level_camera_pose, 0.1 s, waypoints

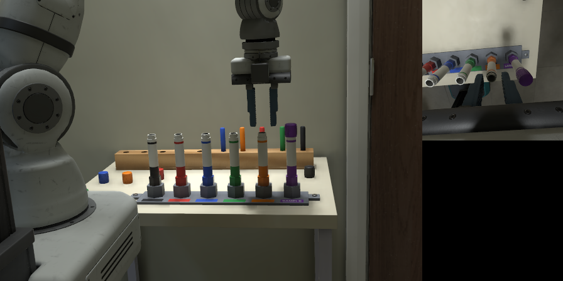R 91 192 987, 0 100 0, 99 0 -17, 28. Base. Camera 353, -1 23 97, 100 5 0
R523548497500600500599500483028 B500500500

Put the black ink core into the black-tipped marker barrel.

R531544512500600500599500483028
